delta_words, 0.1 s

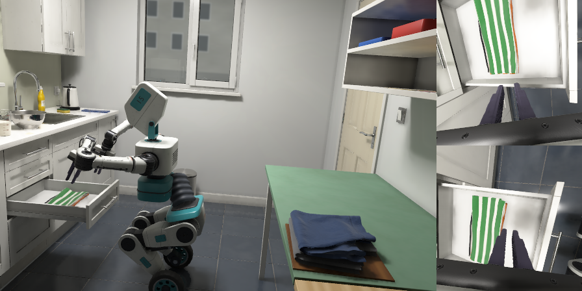R -739 678 2176, -34 94 3, 94 34 -7, 13. L -805 656 1914, -43 90 3, 90 43 -6, 24. Base. Camera 1353, 1 20 98, 100 -7 0

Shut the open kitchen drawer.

R right 32 up 1 near 12 tipright 1 close 3 L right 8 up 13 near 22 tipleft 1
